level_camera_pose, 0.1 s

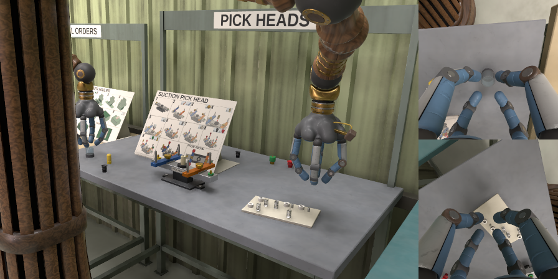R 306 368 998, 0 100 0, -94 0 35, 32, tips 0 -26 179, 27 0 179, 0 26 179, -26 0 179. L -491 440 1539, 0 100 -1, -100 0 -4, 45, tips 0 33 178, 32 0 179, 0 -32 179, -32 0 179. Base. Camera 507, 1 26 96, 100 -3 0
R576592500500600500406500535032t500500500i500500500m500500500r500500500 L377610635500600499400500496045t500500500i500500500m500500500r500500500 B500500500

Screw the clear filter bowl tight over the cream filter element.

R576592499500600500406500535032r500500501 L377611635500600499400500496045i501500500
